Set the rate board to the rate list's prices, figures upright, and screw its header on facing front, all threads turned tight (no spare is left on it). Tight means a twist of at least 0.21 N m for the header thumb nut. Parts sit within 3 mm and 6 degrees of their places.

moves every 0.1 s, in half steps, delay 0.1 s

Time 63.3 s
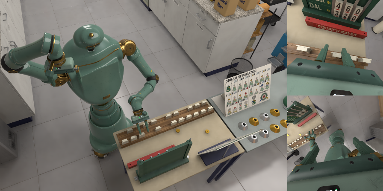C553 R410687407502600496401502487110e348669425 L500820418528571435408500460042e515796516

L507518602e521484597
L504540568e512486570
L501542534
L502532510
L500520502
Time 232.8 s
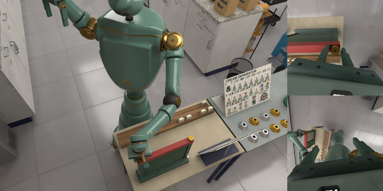C553 R407630446496599487425506566110e380616505 L494772350502600500403502475038e534722408

L500498500500396500500
L500498500498394500500
L500498500498408500477
L500500502500482500500
L500500502500564500500
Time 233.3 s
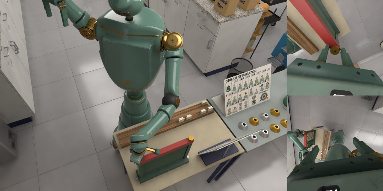C553 R407630446496599487425506566110e380616505 L494772350502600501466501406036e533723409

L500500500500602500500
L500500500502606500500
L500500500500606500500
L500500500500604498500
L500500502502604498500
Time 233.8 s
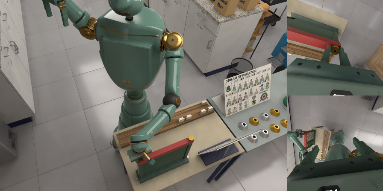C553 R407630446496599487425506566110e380616505 L494772350501600500408501462027e534722408

L500500502500608498500
L502500502500608498500
L502500502500606498500
L502498502500606498500
L502498502500604496500
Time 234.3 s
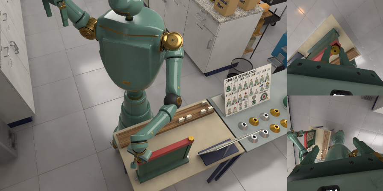C553 R407630446496599487425506566110e380616505 L493772350501600501419500558027e535722408

L502498502500606496500
L502498500500606498500
L502498500500606498500
L502498500500606498500
L502498500500604498500
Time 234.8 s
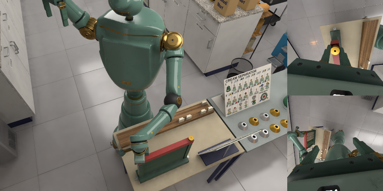C553 R407630446496599487425506566110e380616505 L493772350501600501496499600027e535721407

L502498500500606498500
L502498500500604498500
L502498500500604498500
L502498500500606498500
L502498500500608498500
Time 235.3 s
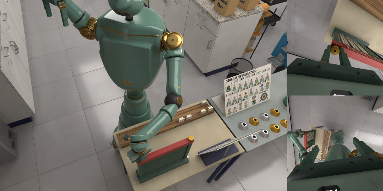C553 R407630446496599487425506566110e380616505 L493772350501600501587498549027e536720407

L502498500500606498500
L502498500500606498500
L502498500500606498500
L502498500500606498500
L500498500500608498500
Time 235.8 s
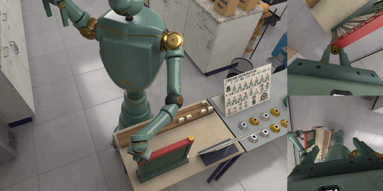C553 R407630446496599487425506566110e380616505 L494772350501600501588500452027e536720407

L500498500500598498500
L500498500498562498500
hold
hold
hold
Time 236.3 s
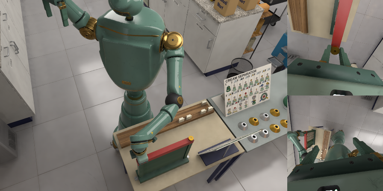C553 R407630446496599487425506566110e380616505 L494772350501600501538501407027e536719406

hold
hold
L500496500
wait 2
L500496500498456500511
L500496500498412500500
L500498500498396500500
L500500502500394500500
L500500502500394500500
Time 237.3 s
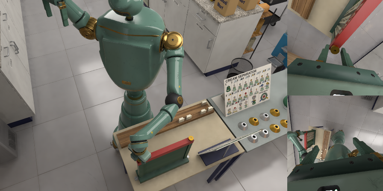C553 R407630446496599487425506566110e380616505 L494771350501600501580499440038e536719406

L500500500498396500500
L500500500498394500500
L502500502500394500500
L502500502500396500500
L500498500500394502500
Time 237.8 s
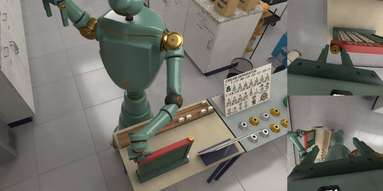C553 R407630446496599487425506566110e380616505 L494772350502600501593498535038e536720407

L500498500500394502500
L500500502500394500500
L500500502498394500500
L500498500498396500500
L500498500500394500500
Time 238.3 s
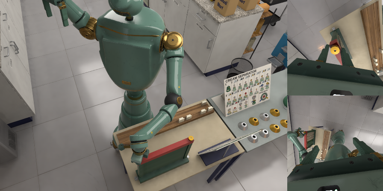C553 R407630446496599487425506566110e380616505 L494772350502600500520499598038e536720407

L500498500500394502500
L500498500500394502500
L500500500500394500500
L500500500500394500500
L500498502498394500500
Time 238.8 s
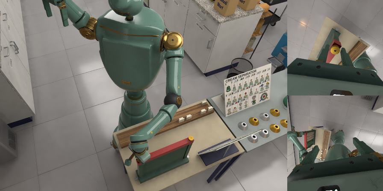C553 R407630446496599487425506566110e380616505 L494772350502600501427501568038e535721407

L500498502498396500500
L500498500500396502500
L500500500500394502500
L500500500498394500500e492510506
L500500502498394500500
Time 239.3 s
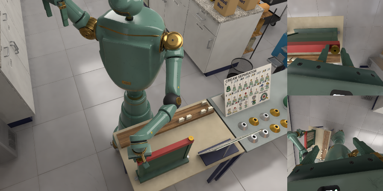C553 R407630446496599487425506566110e380616505 L493771350502600501401502485038e534721408

L500500502500392502500
L500498500500394502500
L502498500498410500477
L502498500498484500500
L500500502500566500500
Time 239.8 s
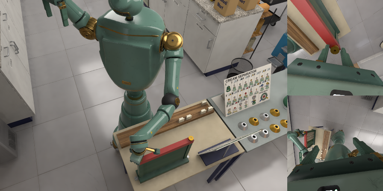C553 R407630446496599487425506566110e381616505 L494771350502600501467501406029e532723409

L500500500502600500500
L500500500502606500500
L500500500500606498500
L500500500500606498500
L500500502500608498500
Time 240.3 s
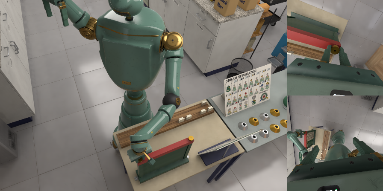C553 R407630446496599487425506566110e381616505 L494771350501600501413501451026e534722408

L500500502500608498500
L500500502500606498500
L500500502500604496500
L502500502500604496500
L502500502500606498500
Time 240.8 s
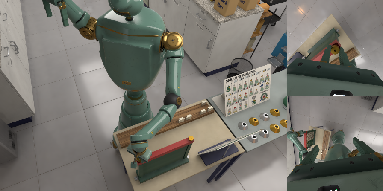C553 R407630446496599487425506566110e381616505 L493771350501600501418500558026e535722408

L502500502500606498500
L502500500500606496500
L502500500500606496500
L502500500500604498500
L502498500500606498500
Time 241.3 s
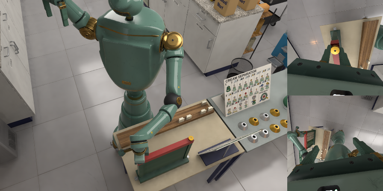C553 R407630446496599487425506566110e381616505 L493772350501600501505499600026e535721407

L502498500500606498500
L502498500500606498500
L502498500500606498500
L502498500500604498500
L502498500500606498500
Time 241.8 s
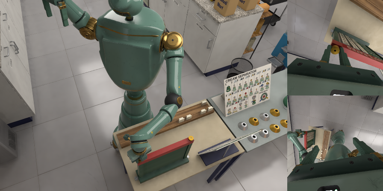C553 R407630446496599487425506566110e381616505 L493772350501600501588499548026e536720407

L502498500500608498500
L502498500500606498500
L500498500500606496500
L500498500500604496500
L500498500500604498500
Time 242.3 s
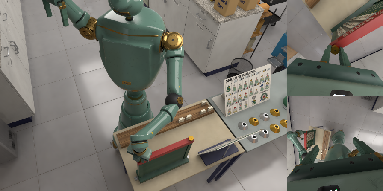C553 R407630446496599487425506566110e381616505 L494772350501600501587500451026e536720407

L500498500500600498500
L500498500500562498500
L500498500500520500500
L500498500500504500500
hold
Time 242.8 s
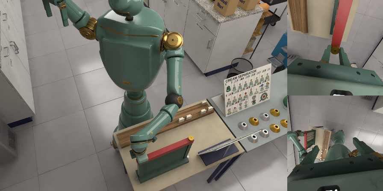C553 R407630446496599487425506566110e381616505 L494772350502600501538500407026e536719406

hold
L500498500500454500512
L500498500498410500500
L500500500498394500500
L500500502500394500500
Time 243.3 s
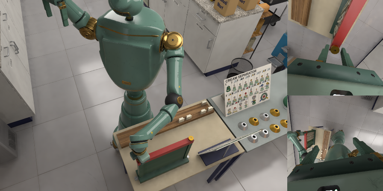C553 R407630446496599487425506566110e381616505 L493771350502600501566499425038e536719406

L500500502500394500500
L500500500498394500500
L500500500498394502500
L500498502500394502500
L502498502500396500500
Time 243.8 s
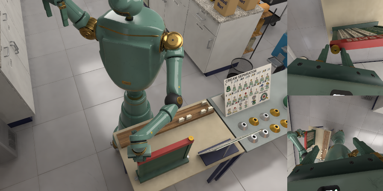C553 R407630446496599487425506566110e381616505 L493772350502600500599498516038e536720407

L500500500500396500500
L500500500500394500500
L500498502498394500500
L500498502498396500500
L502500500500394502500
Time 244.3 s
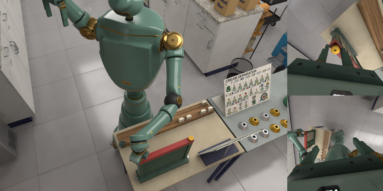C553 R407630446496599487425506566110e381616505 L494771350502600501548498588038e535720407

L500500500500396502500
L500500502500396500500
L500498500500394500500
L500498500498394500500
L500498500498394500500
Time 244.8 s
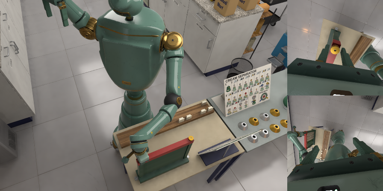C553 R407630446496599487425506566110e381616505 L494772350502600501443500582038e535721407

L500500502500396502500
L500500502500392502500
L500498500500392502500
L500498500498394500500
L500500502498396500500
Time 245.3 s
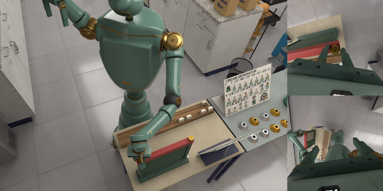C553 R407630446496599487425506566110e381616505 L494771350501600501400501494038e534721407

L500500502500394502500
L502498500500392502500
L502498500500392500500
L500500502500410500477
L498500502498484500500
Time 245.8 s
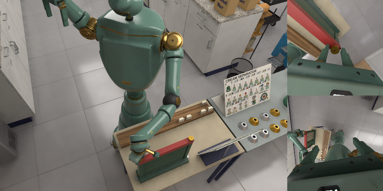C553 R407630446496599487425506566110e381616505 L494771350502600501443502418038e533722408

L498500500500566500500
L498500500500600500500
L500500500500608500500
L500500502500608500500
L500500502502606498500
